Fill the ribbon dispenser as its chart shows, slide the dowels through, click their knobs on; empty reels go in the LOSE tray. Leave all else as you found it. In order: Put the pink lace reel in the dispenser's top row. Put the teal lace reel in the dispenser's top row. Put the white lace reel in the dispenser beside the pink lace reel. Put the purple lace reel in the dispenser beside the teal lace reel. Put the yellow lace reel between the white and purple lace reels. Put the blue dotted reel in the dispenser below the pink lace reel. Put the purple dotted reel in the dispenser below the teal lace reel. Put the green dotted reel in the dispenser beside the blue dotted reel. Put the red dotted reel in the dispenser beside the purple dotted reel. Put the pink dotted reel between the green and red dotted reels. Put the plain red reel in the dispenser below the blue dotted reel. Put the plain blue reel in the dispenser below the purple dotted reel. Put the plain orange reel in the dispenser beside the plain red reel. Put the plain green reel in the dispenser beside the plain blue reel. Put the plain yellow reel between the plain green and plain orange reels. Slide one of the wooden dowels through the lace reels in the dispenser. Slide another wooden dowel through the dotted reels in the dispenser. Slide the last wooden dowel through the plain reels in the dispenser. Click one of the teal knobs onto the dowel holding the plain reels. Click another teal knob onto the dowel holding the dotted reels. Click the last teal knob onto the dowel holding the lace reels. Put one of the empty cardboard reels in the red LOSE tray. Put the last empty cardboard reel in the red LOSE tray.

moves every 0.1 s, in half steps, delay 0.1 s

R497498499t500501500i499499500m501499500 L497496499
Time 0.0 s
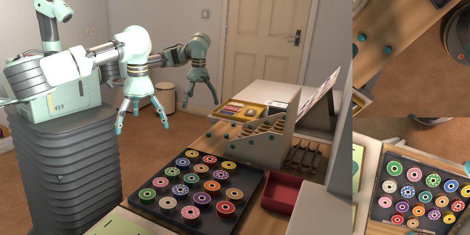C523 R471586446500600500568500573142t500418647i571541647m429541647e414541407 L522599535500600500432500427142t500582647i571459647m429459647e500564598

Rt500506500i492495501m508495501
Rt500523505i477487505m523487505
Rt500524505i477487504m523487504
Rt500522503i479488502m521488502
Rt500515500i485492499m515492499
Rt500511498i489494497m511494497
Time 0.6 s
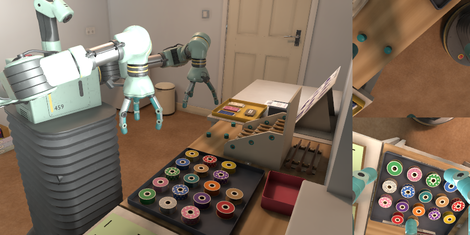C523 R471586446500600500568500573093t500444652i547527651m453527651e414541407 L522599535500600500432500427142t500582647i571459647m429459647e500564597

Rt500511496i491495496m509495496
Rt500510496i494496497m506496497
Rt500507497
hold
hold
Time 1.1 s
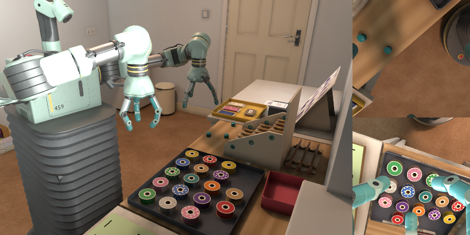C523 R471586446500600500568500573061t500461647i533519647m467519647e414541407 L522599535500600500432500427142t500582647i571459647m429459647e500564597

hold
hold
R494496501
R493494500
hold
R496496500
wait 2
Lt500494500i495503500m505503500
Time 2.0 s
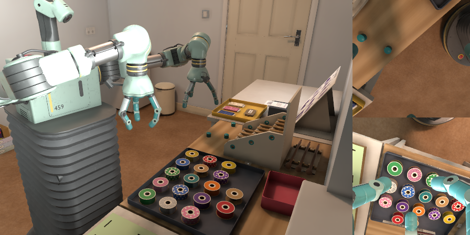C523 R471586446500600500568500573060t500462647i533519647m467519647e414541407 L522599535500600500432500427142t500582647i571459647m429459647e500564597

Lt500490502i485509504m515509504
Lt500489502i470517506m530517506
Lt500488502i470517504m530517504
Lt500490500i470517500m530517500
Lt500491500i479512497m521512497
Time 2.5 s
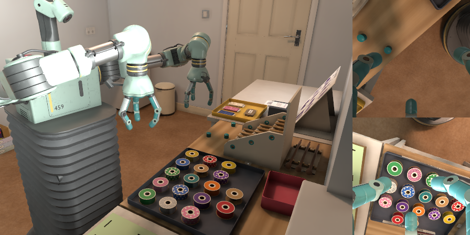C523 R471586446500600500568500573060t500462647i533519647m467519647e414541407 L522599535500600500432500427092t500567649i541476652m459476652e500564597

Lt500490498i485509495m515509495
Lt500490498
hold
Li498501499m502501499
hold
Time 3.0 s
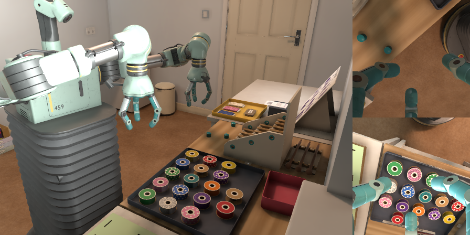C523 R471586446500600500568500573060t500462647i533519647m467519647e414541407 L522599535500600500432500427052t500553647i522488647m478488647e500564597

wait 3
L496494500
L494494501
hold
L496496500
hold
hold
B501502501
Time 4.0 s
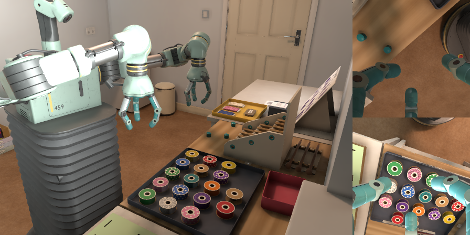C523 R471586446500600500568500573060t500462647i533519647m467519647e414541407 L522599535500600500432500427052t500553647i521488647m479488647e500564598

B502508503
B505518505
B508528508
B511537511
B513545514
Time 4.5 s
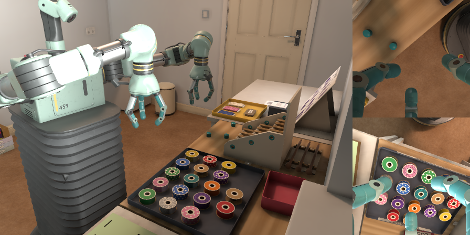C523 R477585450500600500567500574060t500462647i533519647m467519647e422541411 L527598540500600500433500426052t500553647i521488647m479488647e505564603

B515552516
B516556518
B517559518
B517560519
B517560519
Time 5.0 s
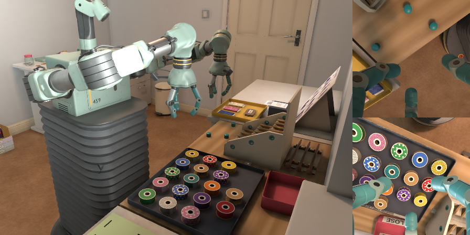C523 R504586470500600500563500578060t500462647i533519647m467519647e453541429 L548599562500600500437500422052t500553647i521488647m479488647e524564626

B516558518
B515554516
B514549515
B512542513
B510533510
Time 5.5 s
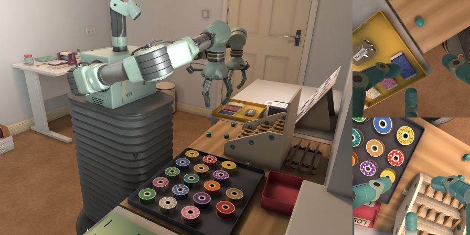C523 R536586498499600500557500582060t500462647i533519647m467519647e485541450 L573599593500600500443500418052t500553647i521488647m479488647e543564652

B507524508
B505514505
hold
hold
hold
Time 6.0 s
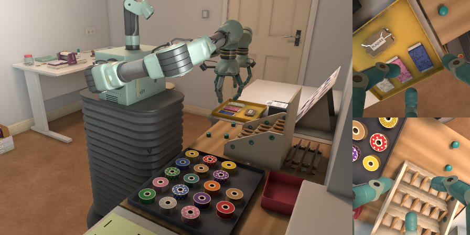C523 R546586507499600500555500583060t500462647i533519647m467519647e496541458 L582599604500600500445500417052t500553647i521488647m479488647e550563661

hold
hold
hold
hold
hold
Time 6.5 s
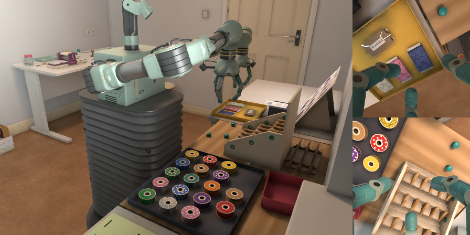C523 R546586507499600500555500583060t500462647i533519647m467519647e497541459 L582599604500600500445500417052t500553647i521488647m479488647e549564661

hold
hold
R497498502502496499500 L498498501
R496500505504492500500
R494500506507488500500
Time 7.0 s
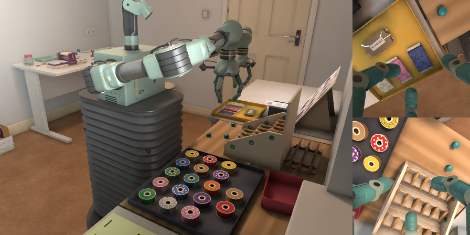C523 R546586507500600500555500583060t500462647i533519647m467519647e496541459 L581599603500600500445500417052t500553647i521488647m479488647e550564661

R493502507510482501500e497502495
R490502511513476499500e495502491
R490502514516470499500e493504488
R487502517520464497500e493510485
R487500520524460497500e491510482
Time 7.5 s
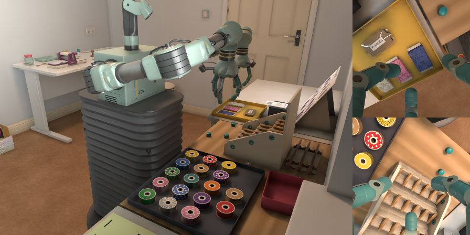C523 R545586509499600507544494590060t500462647i533519647m467519647e495541457 L581599603500600500445500417052t500553647i521488647m479488647e549564661

R484500524529456494500e485510476
R483496529532452492500e485510476
R481494533538450489500e483512473
R478488537540448485500e483514473
R478484540544446480500e478516469
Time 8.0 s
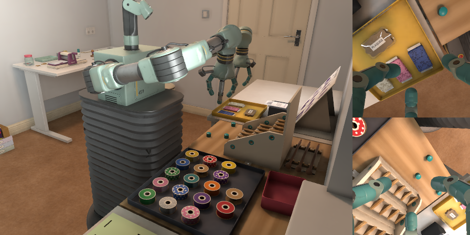C523 R543587515498597526514475596060t500462647i533519647m467519647e493543453 L581599603500600500445500417052t500553647i521488647m479488647e549564661

R477476543549446477500e477518467
R478468544553448472500e473518465
R478458544557450467500e473520465
R480448543560454460500e470520462
R483438541563460454500e467520462
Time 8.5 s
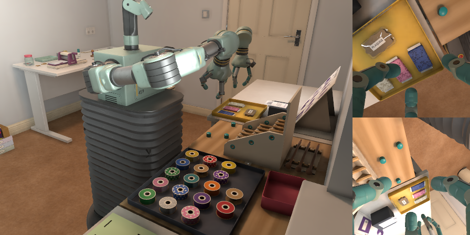C523 R539582524498583556474446580060t500462647i533519647m467519647e488546446 L581599603500600500445500417052t500553647i521488647m479488647e549564661

R490428537564468448500e464520461
R495418529564476444500e461522460
R503410520564486439500e460520461
R510402505562496436500e458518462
R520398490559508435500e452518461
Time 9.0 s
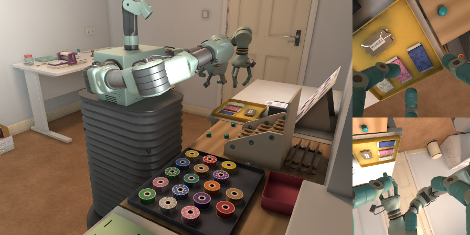C523 R537567532506551586438435543060t500462647i533519647m467519647e480549438 L581599603500600500445500417052t500553647i521488647m479488647e549564661

R531398474554520436500e451516462
R540400454550532436500e448520462
R547408436542544439500e446520463
R553420418534554444500e448522466
R556438400523562450500e448520469
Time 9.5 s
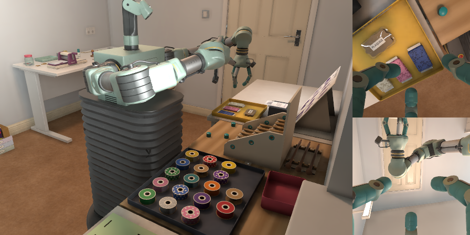C523 R545546527532509594417454532060t500462647i533519647m467519647e470552430 L581599603500600500445500417052t500553647i521488647m479488647e549564661

R558458384512570459500e446520470
R556480369503574467500e441522469
R549504362494578478500e444518474
R539528354482578490500e442518475
R528548351476576503500e440518476
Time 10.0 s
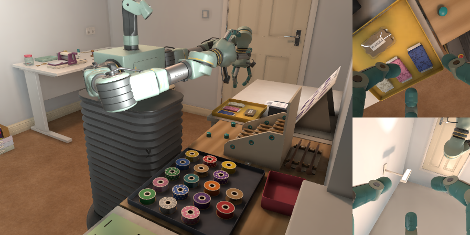C523 R558538504570488570429473565060t500462647i533519647m467519647e458555424 L581599603500600500445500417052t500553647i521488647m479488647e549564661

R515570350469572514500e442516479
R503590352467566527500e445512483
R486600363469558538500e446508484
R473604376474550545500e452510487
R458604390479542550500e456510490
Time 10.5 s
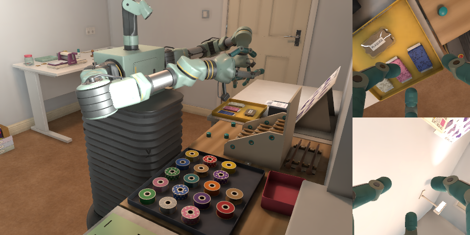C523 R562552474595505531470484594060t500462647i533519647m467519647e447558419 L581599603500600500445500417052t500553647i521488647m479488647e549564661

R448602405486534553500e460504492
R438598419494530555500e466504495
R432590432500526557500e472502496
R429580445507522557500e474504495
R426570456512520554500e476504496
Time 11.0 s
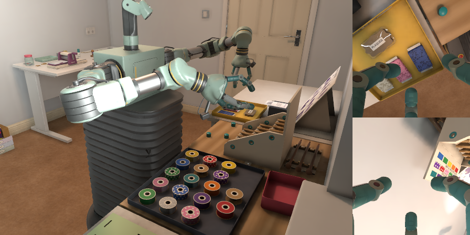C523 R553573454591540506499488599060t500462647i533519647m467519647e438560417 L581599603500600500445500417052t500553647i521488647m479488647e549564661

R424562469517518551500e480498498
R424554476518516548500e483498499
R425546485518514545500e486498500
R426536491519512542500e485502498
R430530497517510539500e487500498
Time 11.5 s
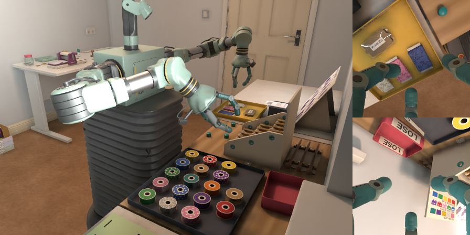C523 R538587447573569501517481597060t500462647i533519647m467519647e433560417 L581599603500600500445500417052t500553647i521488647m479488647e549564661

R432524500517508534500e490504499
R436520502516506533500e490502499
R441516504513504529500e493502500
R445512506512502528500e493498500
R452508506510500524500e494502499
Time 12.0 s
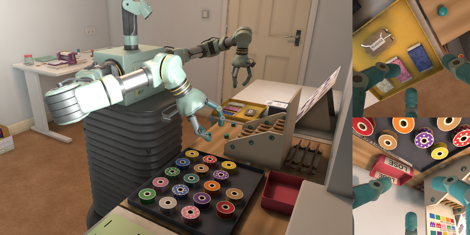C523 R525593447556583506527476593060t500462647i533519647m467519647e430560416 L581599603500600500445500417052t500553647i521488647m479488647e549564661

R457506506508500521500
R464504506508500516500
R468502506506500513500
R474500504505500511500
R480500503e500504500
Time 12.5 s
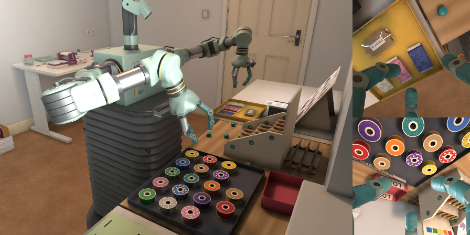C523 R516595448542590511531474591060t500462647i533519647m467519647e428559416 L581599603500600500445500417052t500553647i521488647m479488647e549563661

R487500501503500505500
hold
hold
hold
hold
